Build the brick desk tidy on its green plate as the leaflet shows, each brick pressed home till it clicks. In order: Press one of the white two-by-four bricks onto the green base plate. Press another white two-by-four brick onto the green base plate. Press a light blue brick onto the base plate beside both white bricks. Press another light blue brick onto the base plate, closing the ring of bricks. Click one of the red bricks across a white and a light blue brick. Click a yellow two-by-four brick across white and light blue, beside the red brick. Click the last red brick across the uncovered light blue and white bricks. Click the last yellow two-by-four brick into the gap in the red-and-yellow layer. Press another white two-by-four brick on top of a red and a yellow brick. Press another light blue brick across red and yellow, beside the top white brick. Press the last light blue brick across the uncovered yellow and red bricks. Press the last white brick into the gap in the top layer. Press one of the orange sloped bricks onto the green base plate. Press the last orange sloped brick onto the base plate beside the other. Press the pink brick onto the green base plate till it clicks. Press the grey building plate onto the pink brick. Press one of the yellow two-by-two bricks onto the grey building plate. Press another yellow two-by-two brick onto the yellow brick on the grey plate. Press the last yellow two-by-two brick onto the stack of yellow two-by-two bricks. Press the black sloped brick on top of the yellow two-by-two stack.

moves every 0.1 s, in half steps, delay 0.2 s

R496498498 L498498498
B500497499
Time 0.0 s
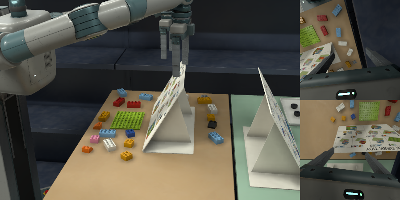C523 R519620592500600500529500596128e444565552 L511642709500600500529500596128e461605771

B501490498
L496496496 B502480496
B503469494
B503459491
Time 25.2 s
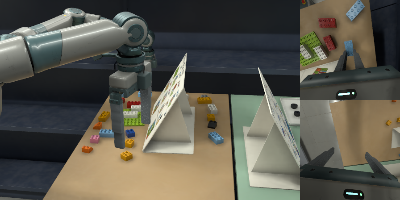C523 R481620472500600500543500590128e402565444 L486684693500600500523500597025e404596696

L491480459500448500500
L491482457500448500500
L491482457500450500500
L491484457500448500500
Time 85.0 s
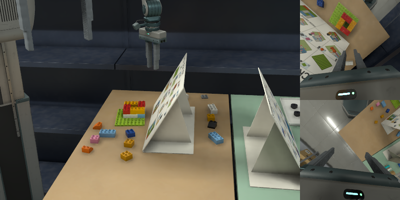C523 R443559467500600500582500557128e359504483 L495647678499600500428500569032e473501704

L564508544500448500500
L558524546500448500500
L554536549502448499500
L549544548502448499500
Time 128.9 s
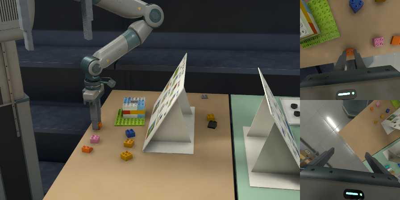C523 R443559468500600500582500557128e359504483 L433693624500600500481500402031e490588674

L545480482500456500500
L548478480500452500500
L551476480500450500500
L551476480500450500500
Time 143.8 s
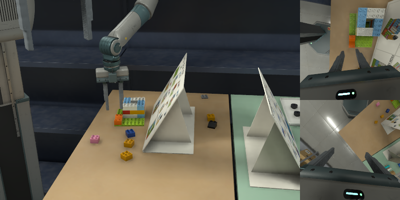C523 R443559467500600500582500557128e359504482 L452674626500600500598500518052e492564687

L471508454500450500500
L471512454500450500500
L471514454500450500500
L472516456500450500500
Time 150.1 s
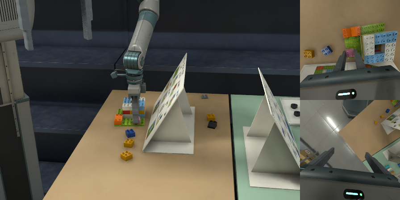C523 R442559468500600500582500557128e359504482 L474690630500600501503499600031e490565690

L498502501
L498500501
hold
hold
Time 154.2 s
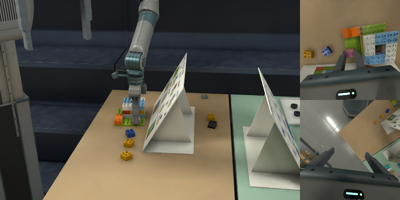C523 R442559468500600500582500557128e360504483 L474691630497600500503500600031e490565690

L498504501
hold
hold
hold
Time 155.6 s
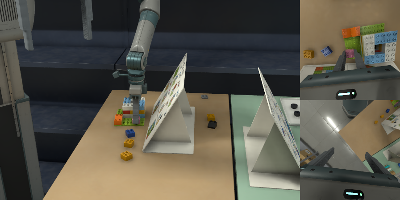C523 R443559467500600500582500557128e359504482 L474691630496600500503500600031e490565690

hold
hold
L497510500
L498500501
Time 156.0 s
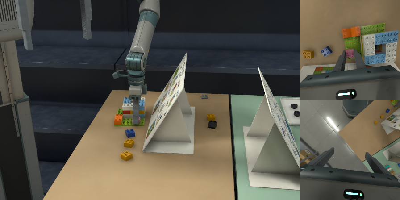C523 R442559468500600500582500557128e359504483 L474692630496600500503500600031e491565690

L498498501
hold
hold
hold
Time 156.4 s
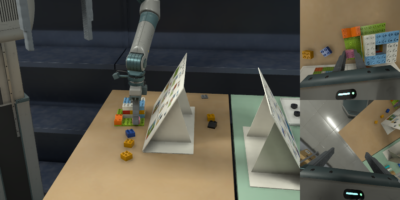C523 R443559468500600500582500557128e360504483 L474692630496600500503500600031e491565690

L497498500500498500511
hold
hold
L497498500500500500500
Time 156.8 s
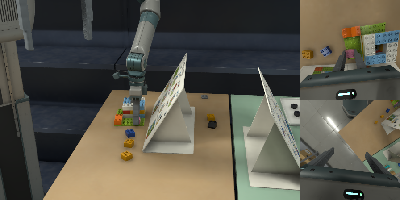C523 R443559467500600500582500557128e359504483 L474692630496600500502500600042e491565690

L497494500
L498470501501500494500
L500446500500500490500
L501444502
L500458500501500494466
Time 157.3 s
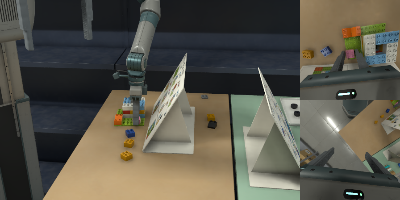C523 R443559467500600500582500557128e359504483 L474691630496600500502500600042e491565690

L500480500500500497500
L500496500
L500510500
L498520501
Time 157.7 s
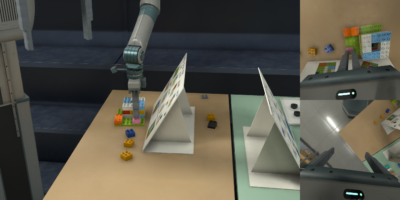C523 R443559468500600500582500557128e359504483 L475685630500600500502500600012e491559690

L497532500
L496538501
L496532501
L496522501
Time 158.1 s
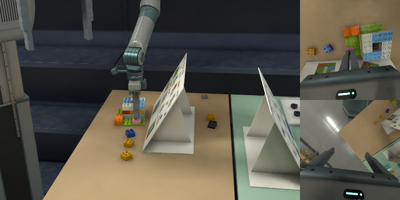C523 R443559468500600500582500557128e359504483 L475687630500600500502500600006e491561690

L496508501
L496494501
L496490501
hold
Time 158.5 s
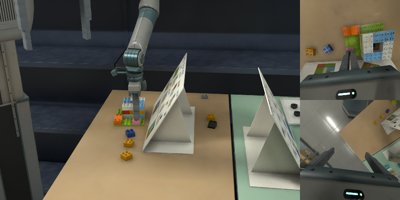C523 R442559468500600500582500557128e360504483 L475688630501600500502500600006e491562690

hold
hold
hold
hold
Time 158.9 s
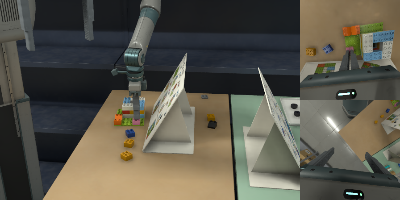C523 R443559467500600500582500557128e359504483 L475687630500600500502500600006e491561690

hold
hold
L498498501
L498498501
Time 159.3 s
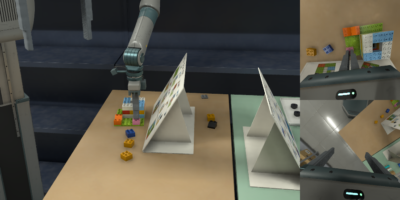C523 R443559467500600500582500557128e359504483 L475687630500600500502500600006e491561690

hold
hold
hold
hold
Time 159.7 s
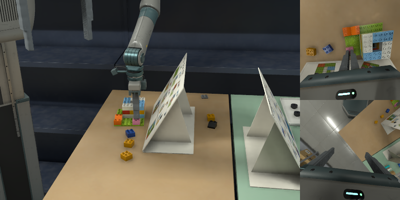C523 R443559467500600500582500557128e359504483 L475687630500600500502500600006e491561690

L509478508500496500500
L522456518500488500525
L545428533500478500500
L560412546500468500500
L573400559500462500500
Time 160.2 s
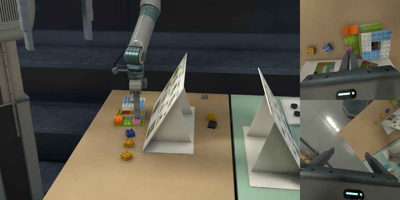C523 R443559468500600500582500557128e359504483 L477685631500600500500500600010e491558691

L578396568500458500500
L579394575500456500500
L575394581500456500500
L572396586500456500500
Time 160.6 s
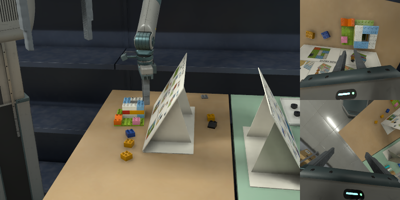C523 R443559468500600500582500557128e359504483 L487671639500600500482500598031e492537692

L568398591499456498500e467362491
L562400599499456498500e459372494
L556402604499456498500
L547408613500456500500
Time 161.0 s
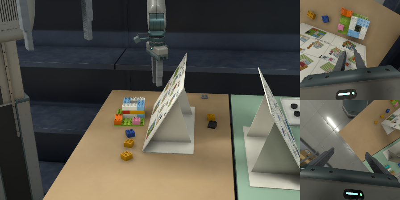C523 R443559467500600500582500557128e359504482 L499655652500600500459499591031e488513692

L544416619500456500500
L549432625500456500500
L557452626500456500500
L574486615500456500500
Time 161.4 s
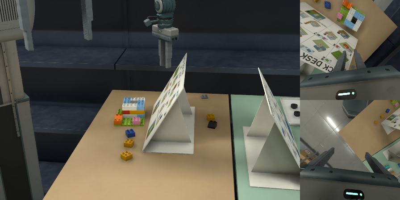C523 R443559467500600500582500557128e359504482 L508640669500600500439500579031e480496693

L592518598500456500500
L604550578500456500500
L610570560502456499500
L608588544502456499500
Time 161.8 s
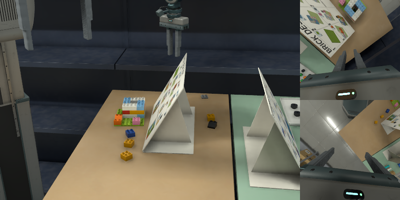C523 R442559468500600500582500557128e359504482 L519636687500600500422500562031e474498701

L602602534502456499500
L591612527502456499500
L581622525502456499500
L570630520503456497500
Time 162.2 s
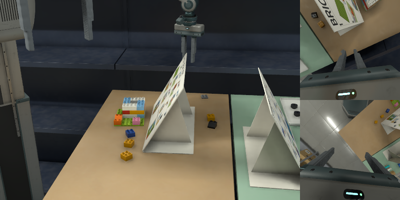C523 R443559467500600500582500557128e359504482 L537648695499600499409500542031e482515701

L562636520503456497500
L551638516503458497500
L541634513502460499500
L528614509502466499500
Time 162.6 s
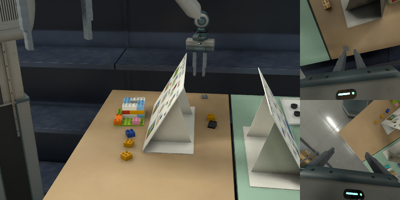C523 R443559468500600500582500557128e359504482 L550668698499600499402499520031e490539695

L515590506502474499500
L504562505503482497500
L498544501
L497530500
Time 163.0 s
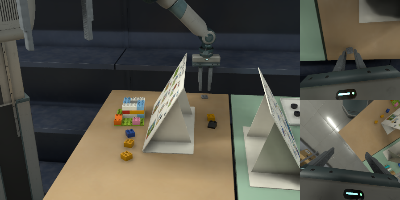C523 R443559467500600500582500557128e359504482 L556685699499600499400499502031e493563687

L497524500
L496516501
hold
hold
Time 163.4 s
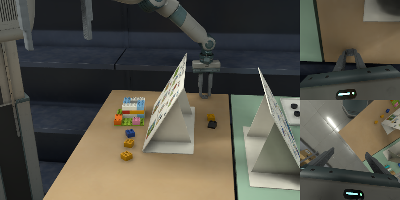C523 R443559467500600500582500557128e359504482 L556692699500600500400500496031e492571683

hold
hold
L494504499500502500469
hold
hold
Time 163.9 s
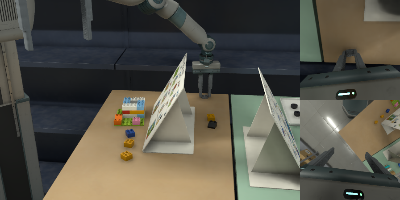C523 R443559467500600500582500557128e359504482 L556694699500600500400500496031e492572683

L494504499
L497492493500504500500
L501472482500510500500
L501440466500520500500
L499402454500530500500
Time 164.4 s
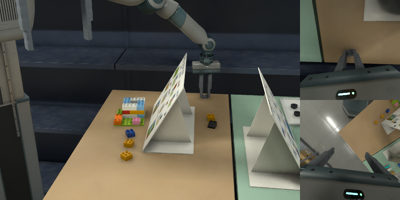C523 R443559467500600500582500557128e359504482 L556693699500600500400500497025e492572683

L484376448500538500500
L465362454500542500500
L442362467497544500500
L418370484498546501500
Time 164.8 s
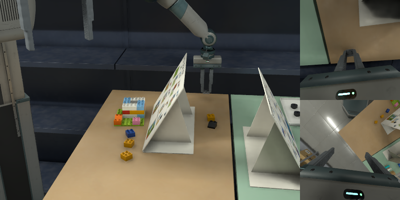C523 R443559468500600500582500557128e359504482 L557683693500600501401500510025e493557688

L399382499498546501500
L382394510500546503500
L372404510500546503500
L364414507498546504500
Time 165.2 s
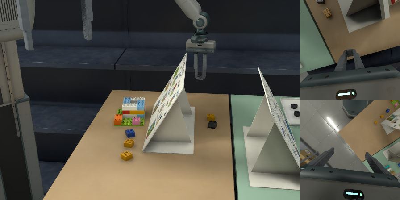C523 R443559468500600500582500557128e359504482 L547663690501600501406501534025e488532698

L358426493498546504500
L356438477500544503500
L360454456500544503500
L365472434500544503500e489432473
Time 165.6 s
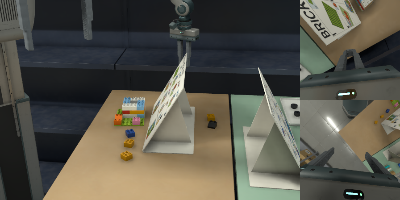C523 R443559468500600500582500557128e359504482 L527649691501600501417500556025e479511703

L375492415498544501500e511456460
L390510401498544501500e527484460
L399524394498544501500e531518475
L410540385498544501500e530554499
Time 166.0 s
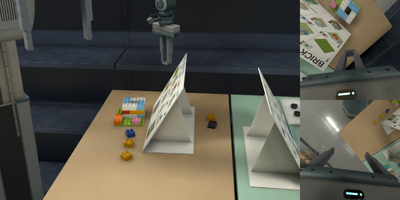C523 R443559468500600500582500557128e359504482 L507643683501600501433500574025e476498700

L419550380498544501500e533586509
L428560378497544500500
L435568381499544498500
L439576380499546498500
